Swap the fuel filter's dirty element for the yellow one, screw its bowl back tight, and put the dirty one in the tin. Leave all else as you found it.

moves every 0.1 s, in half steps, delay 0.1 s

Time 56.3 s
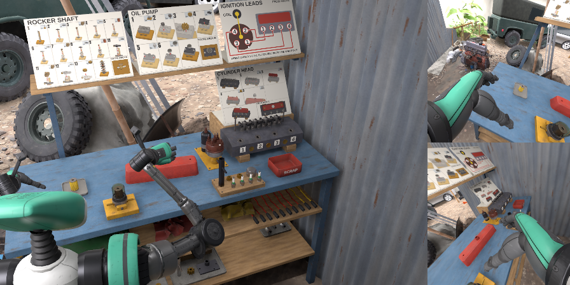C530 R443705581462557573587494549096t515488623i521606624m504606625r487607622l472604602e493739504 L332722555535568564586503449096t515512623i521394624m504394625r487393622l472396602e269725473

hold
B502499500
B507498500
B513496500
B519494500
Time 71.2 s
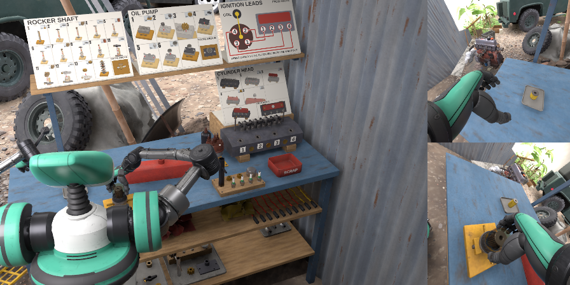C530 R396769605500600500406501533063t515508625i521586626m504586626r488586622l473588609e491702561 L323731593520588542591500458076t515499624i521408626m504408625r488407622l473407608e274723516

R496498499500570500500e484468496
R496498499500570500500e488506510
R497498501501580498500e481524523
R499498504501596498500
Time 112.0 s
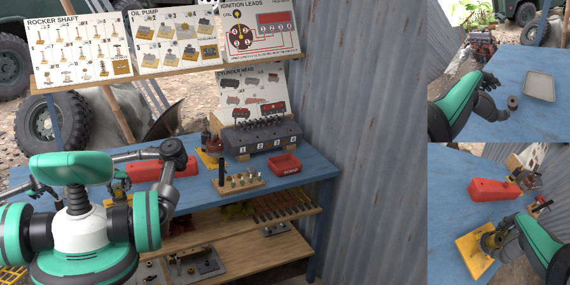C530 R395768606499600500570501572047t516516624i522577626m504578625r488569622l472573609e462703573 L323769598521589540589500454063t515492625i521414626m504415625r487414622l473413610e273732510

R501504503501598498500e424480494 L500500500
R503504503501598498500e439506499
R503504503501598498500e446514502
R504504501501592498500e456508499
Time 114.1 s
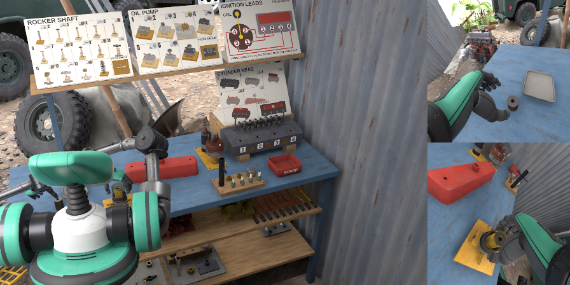C530 R396768606500600500591500543065t515507624i522586626m504587625r487584622l472587609e446688568 L323769598521589540589500454063t515492625i521414626m504415625r487414622l473413610e272732510

R499498497500394500500
R499498496501394503500t500501500m500499500e592492482
R499500496499394502500
R503500497499394502500
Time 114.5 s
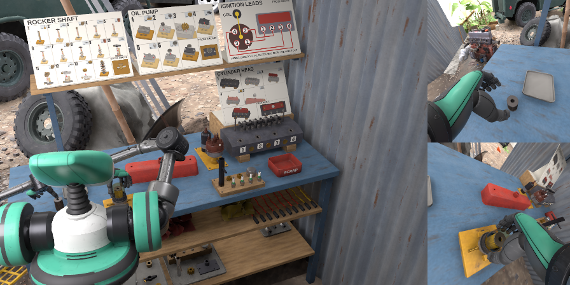C530 R395768606500600500532500595063t515508624i522585626m504585625r487586622l472588609e465687566 L323770598521589540589500454063t515492625i521414626m504415625r487414622l473413610e273732510

R505500498499396502500e594524474
R504500499499404502500
R503500499499412502500
R503502499499418502500e543526486
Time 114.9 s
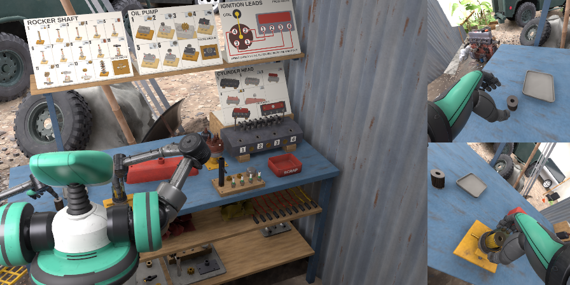C530 R395768605501600500463500593063t515508624i522585626m504585625r487586622l472588609e484692561 L323769598521589540589500454063t515492625i521414626m504415625r487414622l473413610e273732510

R504500501499424502500
R503500503499426502500e530564506
R503500503497424501500e524592517 Le500494500
R506502502497420501500e508596520
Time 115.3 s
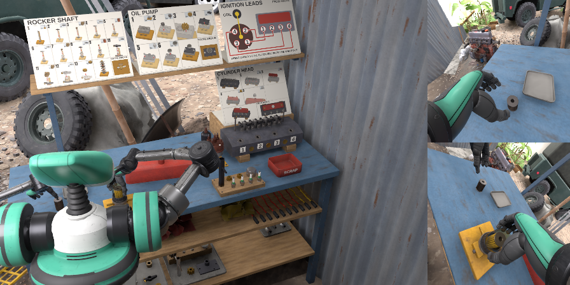C530 R395767604501600501416500555063t515508624i522585626m504585625r487586622l472588609e492701560 L323769598521589540589500454063t515492625i521414626m504415625r487414622l473413610e273732510

R506504502497414501500e485582524 Le500506500
R506502502497406501500
R502502501498396499500
R499500502498392499500
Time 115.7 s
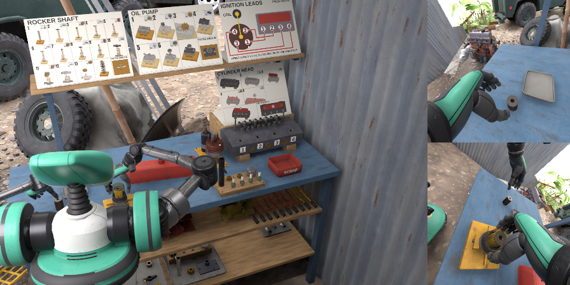C530 R397768605500600501400500495063t515508624i522585626m504585625r487586622l472588609e489718565 L323769598521589540589500454063t515492625i521414626m504415625r487414622l473413610e273733510

R500502500498392499500e407510539
R500500500498392499500
R501498503498392499500e392490527
R499500502499394497500
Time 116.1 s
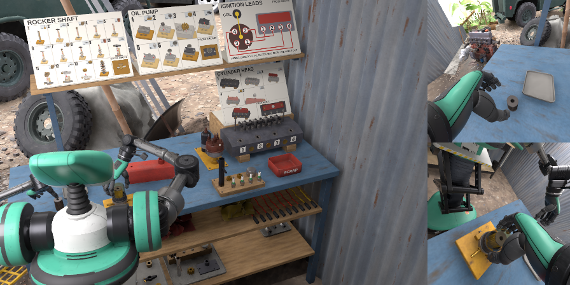C530 R397768605499600501442500418063t515508624i522585626m504585625r487586622l472588609e471721574 L323769598521589540589500454063t515492625i521414626m504415625r487414622l473413610e273733510

R499498502501398498500e405484511
R497498501499418497500e425474501
R499498502501442496500
R502498501501470496500
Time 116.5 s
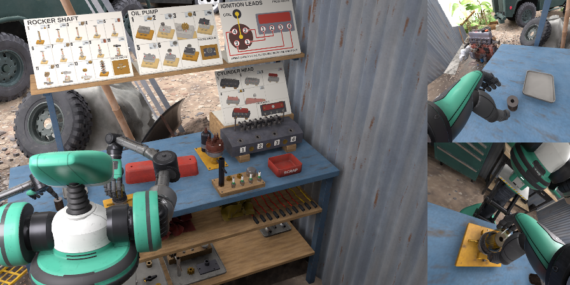C530 R397768606498600499511499401063t515508624i522585626m504585625r487586622l472588609e452718576 L323769598521589540589500454063t515492625i521414626m504415625r487414622l473413610e273732510

R502500501501490498500
hold
hold
R499498497501504498500t500503500i499498500m500497500r500497500l500496500e501488498
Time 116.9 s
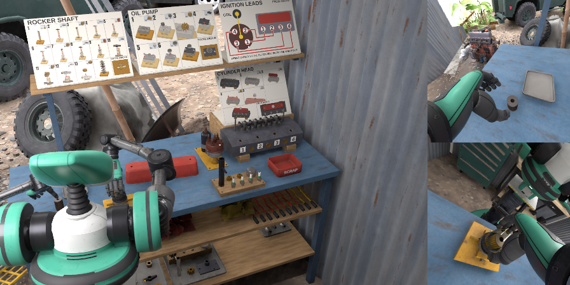C530 R397768606500600500525500403063t515508624i522585626m504585625r487586622l472588609e449717576 L323769598521589540589500454063t515492625i521414626m504415625r487414622l473413610e273732510

R499498497500506500500t500505500i499496500m500495500r500495500l500495500e500486500
R500498500500504500500m500495500l500495500e501488498
R502500501500504500500t500504500i500496500m500495500r500495500l500495500e500492500
R500500500500504500500t500504500i500496500m500495500r500495500l500495500
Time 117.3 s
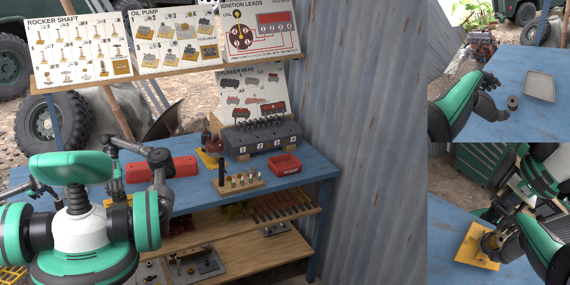C530 R397768606500600500522500402055t515512624i521582626m504581625r487582622l472583609e449715576 L323769598521589540589500454063t515492625i521414626m504415625r487414622l473413610e273733510

R500500500500506500500t500504500i500495500m500499500r500495500l500495500
R501500498500516500500t500499500i500495500r500494500l500495500
R501498498500530500500t500506499m500497499l500498500
R500500500500550500500t502522496i500490498m500493498
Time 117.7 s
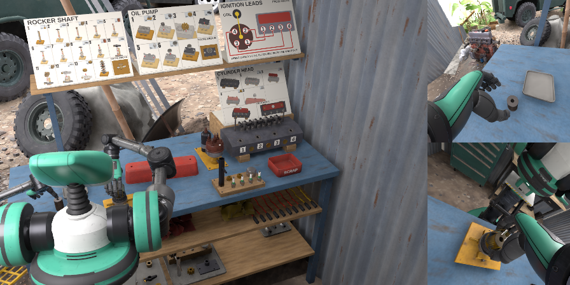C530 R397768606500600500518500402051t515513625i521579626m504580626r487577622l472577609e450714576 L323769598521589540589500454063t515492625i521414626m504415625r487414622l473413610e273733510

R498500499502570501500t503536491i499484497m500489498
R501500498502588501500t503538489i499480495m500488497
R499498497500600500500t503537489i499478495m501485497r500499500l500499500e595496483
R499498497500604500500i499477495r500498500l500497500
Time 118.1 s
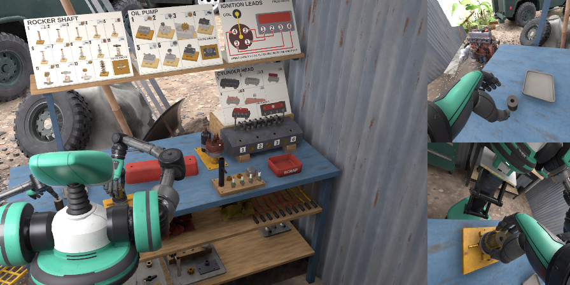C530 R397768605500600501466501406047t516517624i521578626m503580625r487573622l472576609e462716575 L323769598521589540589500454063t515492625i521414626m504415625r487414622l473413610e273733510

R499498497502604501500e596486469
R498498499502604501500t503537488
R498498499502604501500r501494498e576470459
R497498501502600501500
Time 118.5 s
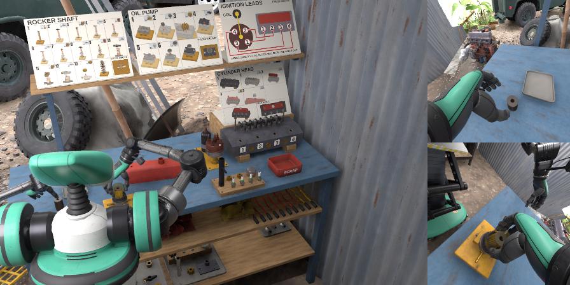C530 R397768605501600500414501449047t516517624i521578626m504579625r487572622l472573609e482713569 L323769598521589540589500454063t515492625i521414626m504415625r487414622l473413610e273733510

R497498501502594501500e541452464 Le500498500
R497498501502584501500
R497498501502576501500t501538488r500497500e502436477
R497496501500570500500
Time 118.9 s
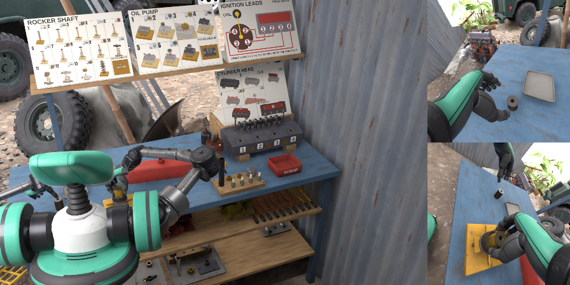C530 R396768605501600500403501526047t517517624i521578626m504579625r488570621l472573609e491703561 L323769598521589540589500454063t515492625i521414626m504415625r487414622l473413610e273732510

R497496501500570500500e486456491
R499498502500572500500t500538488r500499500e490492503
R499496502500574500500e486512514
R499496504500584500500
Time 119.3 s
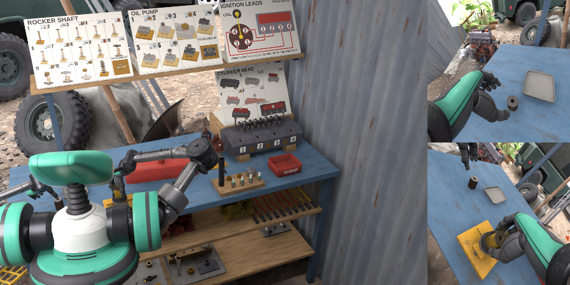C530 R396768605500600500430500571047t517517624i521578626m504579626r487571622l472573609e489695559 L323770598521589540589500454063t515492625i521414626m504415625r487414622l473413610e273732510

R499496504500598500500
R499496504501604498500e416470527
R501498504501604498500
R501496504501606498500e405484523
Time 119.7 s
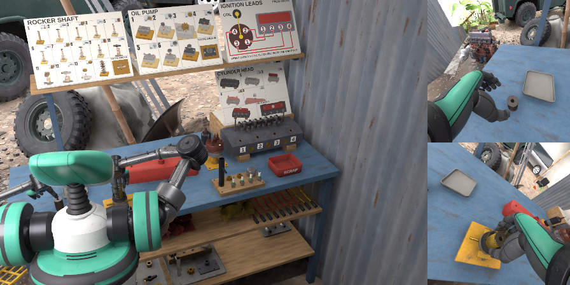C530 R395768605500600499482501598047t516517624i521578626m504579626r487571622l472573609e477693565 L323769598521589540589500454063t515492625i521414626m504415625r487414622l473413610e273732510

R503496503500606500500
R503498503501604498500e408500514
R503498503499604497500e410502508
R504498501498606499500
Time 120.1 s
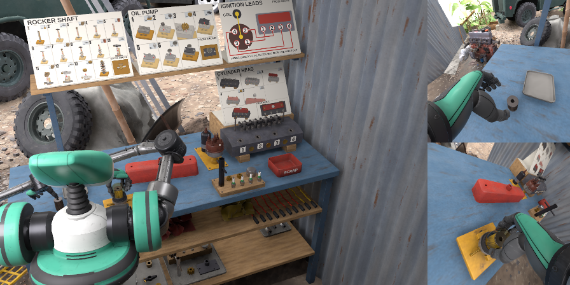C530 R395768606500600501565500576047t515517624i521577626m504579626r487571622l472573609e457692570 L323770598521589540589500454063t515492625i521414626m504415625r487414622l473413610e273732510

R506498500498606499500
R506498500498604499500e452532508
R505498498501602498500
R504500495499586497500e457498491
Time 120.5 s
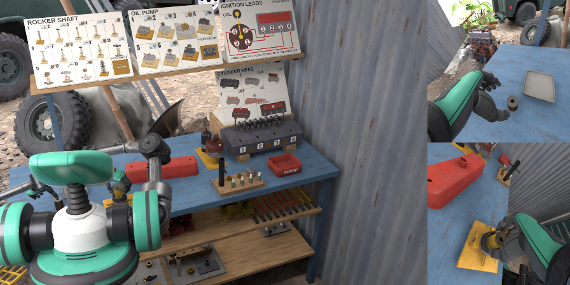C530 R396768607500600500600500507047t515517624i521577626m504579626r487571622l472573609e444698572 L323770599521589540589500454063t515492625i521414626m504415625r487414622l473413610e273732510

R504500495498564499500e439452470
R503498497500538500500e451454470
hold
hold
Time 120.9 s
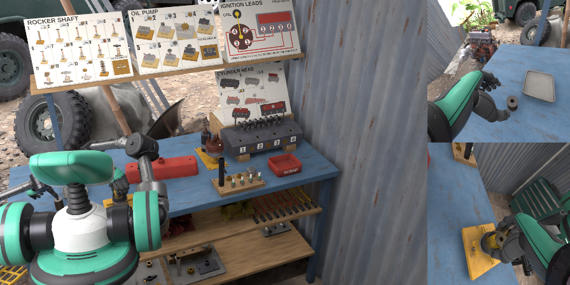C530 R396768607500600500592500460047t515517624i521578626m504579626r487571622l472573609e433693568 L323770599521589540589500454063t515492625i521414626m504415625r487414622l473413610e273733510

hold
Rt502533491i499481496m500487497r501498499
R501498496500496500500t500514498i499492499m500494499r500499500
R501498496500494500500t500499500i500501500m500501500r500501500e511506506
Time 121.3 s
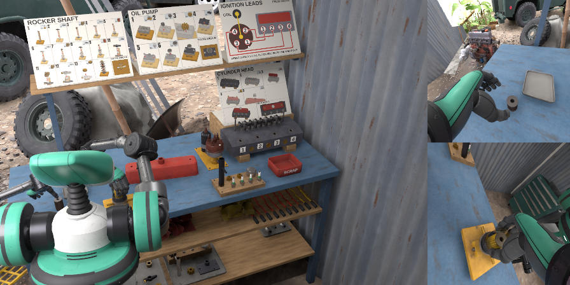C530 R396768607500600500590500457047t515517624i521578626m504579626r487571622l472573609e433693568 L323770599521589540589500454063t515492625i521414626m504415625r487414622l473413610e273733510

R501498498499486502500l500501500
R500498500499460502500t499499500i500502500m500502500r500503500l500503500
R498498499500432500500t499499500i500502500m500503500r500503500l500504500
R497500497500412500500t499497500i500504500m500505500r500505500l500506500e528472493
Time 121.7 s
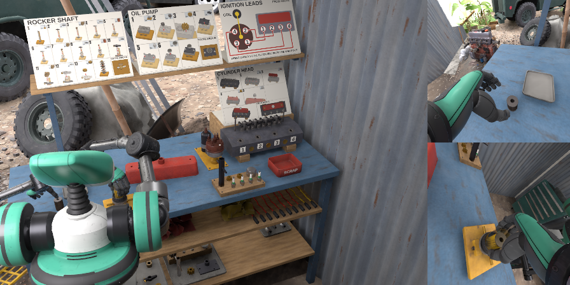C530 R396768607500600500596501471051t516514625i521579626m504581626r487572622l472574609e435692568 L323769598521589540589500454063t515492625i521414626m504415625r487414622l473413610e273732510

R497500497500398500500t499491499i500508500m500508500r500513500l500512500e554484502
R498498499499392502500t499493500i500505500m500505500e577500511
R498500499499392502500t500497500i500502500m500501500e582504508
R498498499500394500500t500501500m500498499r500502499
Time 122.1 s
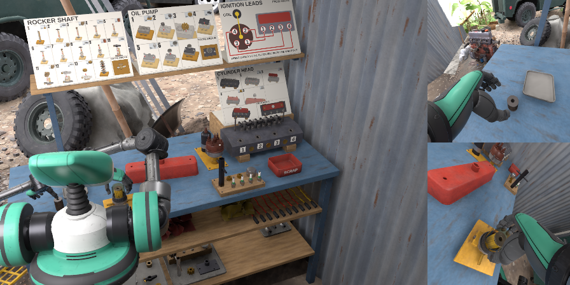C530 R396768606500600500590500543065t515507624i521586626m504588626r487584622l472586609e446689568 L323770598521589540589500454063t515492625i521414626m504415625r487414622l473413610e273732510

R497498497502394501500
R498498495501394503500e593492482
R500500494499394502500
R501500496499394502500e600512476
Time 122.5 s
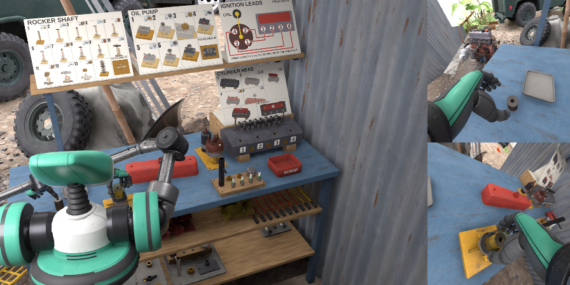C530 R395768606500600500532500595063t515508624i521586626m504586625r487586621l472587609e465688566 L323769598521589540589500454063t515492625i521414626m504415625r487414622l473413610e273732510

R503502497499396502500
R505500498499402502500
R505500498499410502500e561526479
R503500499499418502500
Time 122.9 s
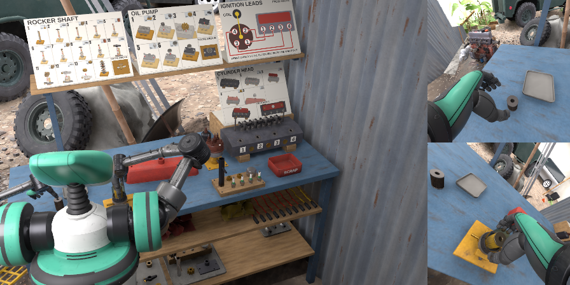C530 R395768605501600500456500590063t515508624i521586626m504586625r487586621l472587609e484692561 L323769598521589540589500454063t515492625i521414626m504415625r487414622l473413610e273732510

R502500501499424502500
R502502501499426502500e530564506
R503502503497424501500e524592515 Le498500499
R505502504497420501500e507600522
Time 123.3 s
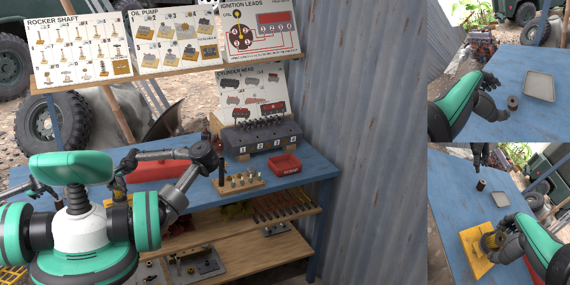C530 R395768605501600501413500549063t515508624i521586626m504586625r487586621l472587609e492700560 L323769598521589540589500454063t515492625i521414626m504415625r487414622l473413610e273732510

R506502502497414501500e487584525
R504502499497404501500
R501502498497396501500
R500500500497394501500
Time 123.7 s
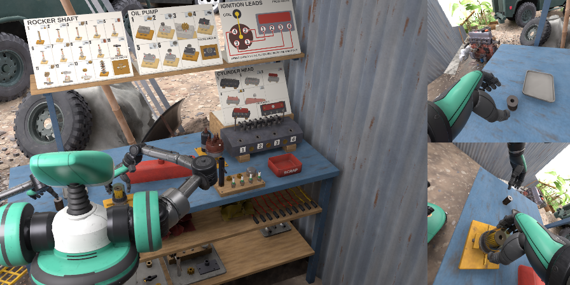C530 R397768605501600501401501485063t515508624i521586626m504586625r487586621l472587609e489718565 L323770598521589540589500454063t515492625i521414626m504415625r487414622l473413610e273732510

R499500502498394499500e405510540
R499500502498392499500
R500500500499392497500e393488525
R500502500499392497500
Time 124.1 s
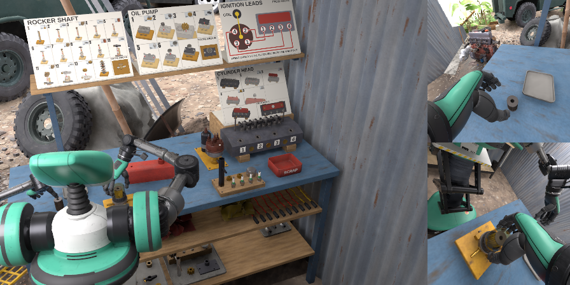C530 R397768605499600501442500418063t515508624i521586626m504586625r487586621l472587609e471721574 L323769598521589540589500454063t515492625i521414626m504415625r487414622l473413610e273732510

R499498502501398498500e402484512
R499500502501418498500e427476503
R499496502501442498500
R500496500501470498500
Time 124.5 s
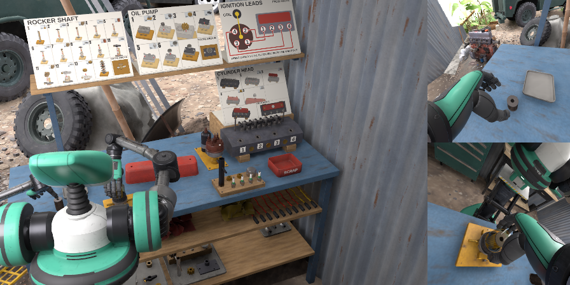C530 R397768606499600500505500400063t515508624i521586626m504586625r487586621l472587609e452718576 L323770598521589540589500454063t515492625i521414626m504415625r487414622l473413610e273732510

hold
R502500501
R500500500501500498500
R500500500t500504500i500498500m500497500r500496500l500497500
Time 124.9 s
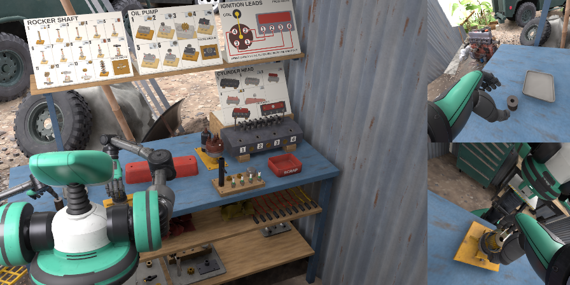C530 R397768606499600500524500403063t515508624i521586626m504586625r487586621l472587609e449717576 L323769598521589540589500454063t515492625i521414626m504415625r487414622l473413610e273732510

R500500500500502500500t500505500i500496500m500495500r500495500l500495500
R500500500500504500500t500505500r500495500l500495500
R501500498500506500500t500505500i500496500m500495500r500495500l500495500
Rt500504500i500495500m500495500r500495500l500495500
